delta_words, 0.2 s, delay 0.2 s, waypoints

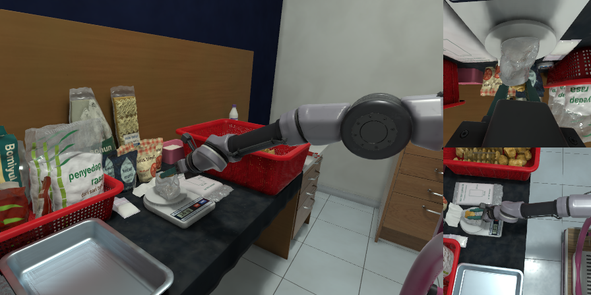R -166 363 788, -66 53 52, -66 -9 -75, 29. Camera 472, 2 31 95, 100 -5 0

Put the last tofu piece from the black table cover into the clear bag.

R right 1 up 1 tipaway 0 close 1
